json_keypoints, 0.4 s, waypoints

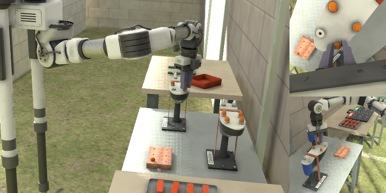R 720 152 912, -1 1 -100, 64 77 0, 22. Base. Camera 694 -1419 1390, -8 94 -32, 99 10 5
{"arm": {"points": [721.1, 151.1, 1032.0, 706.5, 135.7, 912.0, 733.1, 167.9, 911.9]}, "base": [0.0, 0.0, 0.000]}

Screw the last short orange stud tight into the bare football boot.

{"arm": {"points": [688.1, 111.2, 1048.0, 699.6, 93.9, 927.4, 720.8, 137.5, 933.0]}, "base": [0.0, -0.1, 0.000]}
